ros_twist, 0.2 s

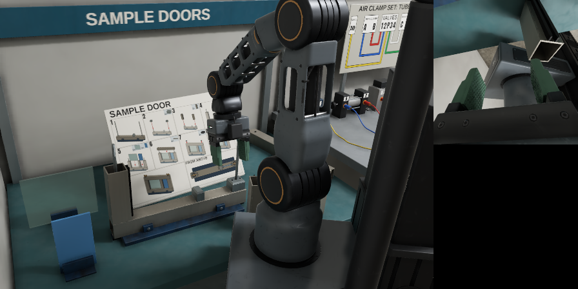R 201 -188 977, -14 24 -96, -85 -52 -1, 66. Base. Camera 151 709 1453, 9 -89 -44, -99 -11 3

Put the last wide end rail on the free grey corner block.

twist: {linear: {x: -0.194, y: -0.066, z: -0.048}, angular: {x: 0.01, y: 0.01, z: -0.96}}
gripper: {position: 0.066}
cmd_vel: {linear: {x: 0.000, y: 0.000}, angular: {z: 0.00}}
